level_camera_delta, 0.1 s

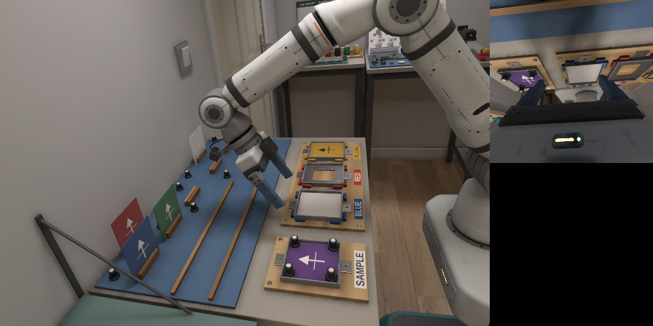R 28 418 626, 51 85 -14, 26 0 96, 107. Base. Camera 506, -7 48 87, 99 13 0

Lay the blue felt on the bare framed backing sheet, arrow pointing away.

R467488483505500517500 B500500500
